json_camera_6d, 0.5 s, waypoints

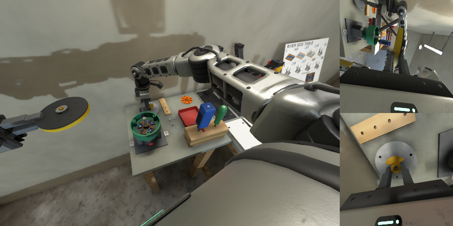R -129 -45 648, 0 67 74, 23 72 -65, 27. L -353 18 308, 90 -32 29, 0 -67 -74, 13. Base. Head -30 48. Camera 501, 0 -67 -74
{"right": {"position": [-0.129, -0.045, 0.648], "rotation": [0.974, -0.171, 0.150, 0.227, 0.721, -0.654], "gripper": 0.027}, "left": {"position": [-0.353, 0.018, 0.308], "rotation": [-0.429, -0.669, 0.607, 0.001, -0.672, -0.740], "gripper": 0.013}, "base": [0.000, 0.000, 0.000], "head": [-0.522, 0.836]}

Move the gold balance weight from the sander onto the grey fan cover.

{"right": {"position": [-0.130, -0.040, 0.654], "rotation": [0.974, -0.170, 0.151, 0.227, 0.722, -0.654], "gripper": 0.001}, "left": {"position": [-0.353, 0.018, 0.308], "rotation": [-0.429, -0.669, 0.607, -0.001, -0.671, -0.741], "gripper": 0.000}, "base": [0.000, 0.000, 0.000], "head": [-0.522, 0.836]}
